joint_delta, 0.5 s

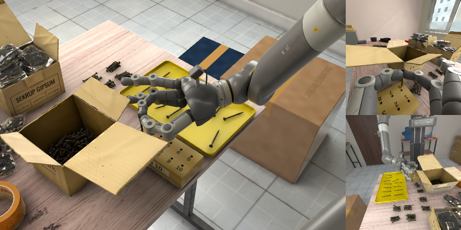R joints 50 91 23 78 30 79 -89, 610 -31 862, 37 91 -18, 93 -37 0, 0, tips 0 -12 158, 30 95 176, 0 8 160, -30 94 176. Torso joints 912. Camera 107 292 1487, 54 -44 -72, -61 -79 4

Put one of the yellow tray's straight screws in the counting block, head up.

R494531495466492500494500t500504498i500500500m500496498r500500500
